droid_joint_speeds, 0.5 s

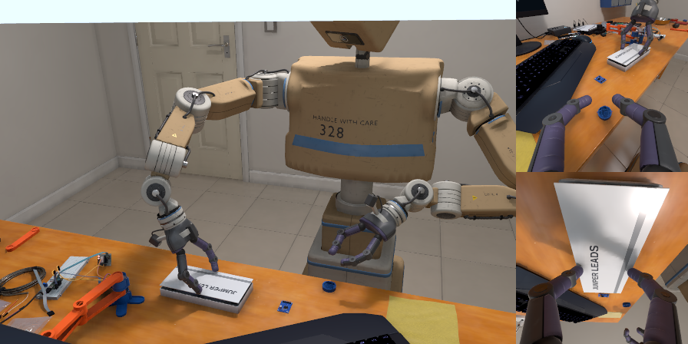R joints 98 27 -122 49 -53 43 -55, 528 -271 45, 1 43 -90, -100 2 -1, 68, tips 0 -37 146, 0 47 147. L joints 42 37 -78 125 3 -46 140, 409 21 86, 64 -64 -42, -71 -71 0, 30, tips 0 23 146, 0 -23 147. Torso joints 399. Camera 1277 152 672, -86 -32 -40, -34 94 -4

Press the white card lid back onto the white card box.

[-0.05, -0.02, -0.02, -0.05, 0.04, 0.01, -0.01, 0.58, 0.000, 0.000, 0.000, 0.000, 0.000, 0.000, 0.00, 0.00, 0.00, 0.00, 0.00, 0.00, 0.00, 0.76, 0.000, 0.000, 0.000, 0.000, 0.000, 0.000, 0.000]
